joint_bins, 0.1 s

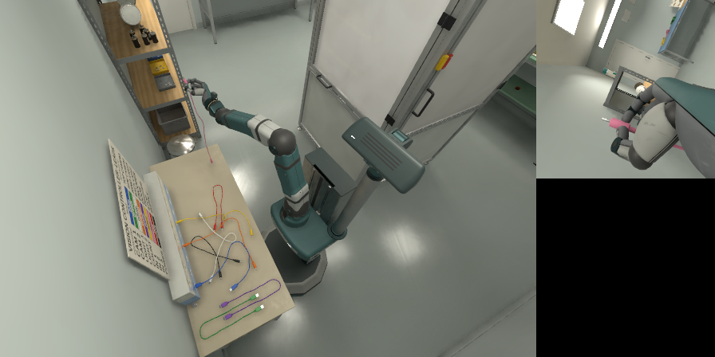R joints 77 13 100 -34 107, 234 -654 590, 72 -61 33, -60 -79 -12, 2, tips 18 34 107, 19 56 109, 7 45 63. Torso joints 621. Base. Camera 437 343 1283, -30 -45 -84, -84 54 1

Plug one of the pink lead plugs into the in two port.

128 128 128 128 128 0 128 128 128 128 128 128 128 128 128 128 128 128 128
